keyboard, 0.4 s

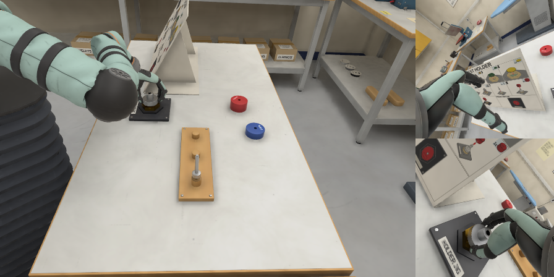R -153 482 758, -1 100 0, 93 1 37, 41, tips 14 13 104, 21 66 105, 5 65 105. L -223 192 909, 0 100 0, -74 0 -67, 81, tips 13 10 103, 18 -89 104, 3 -90 105. Base. Camera 525, 3 64 77, 100 -5 0

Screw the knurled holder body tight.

R> d1 f1 w1 e19 z4 thumb -1 -13 2 index 1 9 1 middle 0 8 1
